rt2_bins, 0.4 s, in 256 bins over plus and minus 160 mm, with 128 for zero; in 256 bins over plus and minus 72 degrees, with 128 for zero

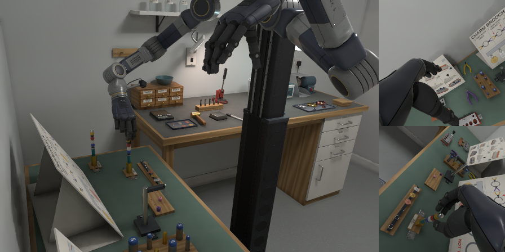R 440 -106 161, 0 -1 -100, 0 100 -1, 17, tips 15 31 125, 24 63 125, 7 62 125, -10 40 65, -22 40 58. L 383 420 514, 0 0 -100, -100 0 0, 96, tips 15 12 123, 21 -106 124, 4 -106 125, -13 -107 122, -28 -104 102. Base. Camera 753 922 617, -45 -82 -36, -88 47 5

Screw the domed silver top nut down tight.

0 130 129 128 128 128 210 209 128 128 128 128 128 128 128 128 128 128 128 129 128 127 129 128 128 128 128 128 128 0 128 128 128 128 128 128 128 128 128 128 128 128 128 128 128 128 128 128
